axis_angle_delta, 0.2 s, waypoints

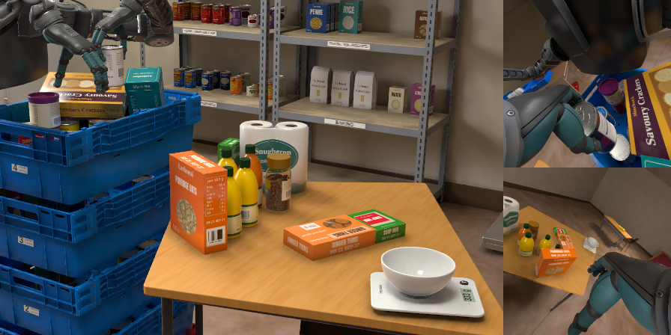R 432 -308 394, 0 0 -100, 100 0 0, 96, tips 15 -12 123, 21 106 124, 4 106 125, -13 107 122. L 290 103 390, 0 0 -100, 62 78 0, 61, tips 16 -11 125, 21 -86 125, 3 -87 125, -13 -79 122. Base. Camera 1291 -1777 717, -28 91 -30, 95 30 1

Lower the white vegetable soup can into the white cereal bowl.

right position: 0.0 0.0 0.0
left position: 0.0 0.0 0.6; rotation: 0.24 0.92 0.30 0.1; gripper: 4.6; thumb: 0.4 -5.4 -2.1; index: -0.1 3.6 -0.8; middle: 0.1 2.1 -0.5; ring: 0.1 0.6 -0.1
base: 0.0 0.0 0.0
